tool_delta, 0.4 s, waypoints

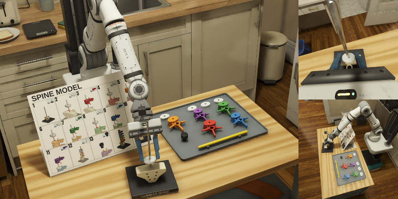R -53 934 1096, 13 73 -68, -98 0 -18, 42. Base. Camera 1893, -3 54 84, 100 6 0

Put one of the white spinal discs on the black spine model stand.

R483500518500500500490 B500500500
